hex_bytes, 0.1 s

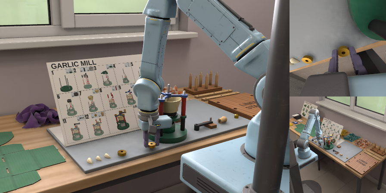R 16 457 982, 0 100 0, 94 0 34, 27. Base. Camera 1252, 0 29 96, 100 -1 0

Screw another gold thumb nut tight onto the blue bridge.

8027FD708800800800B53800800800
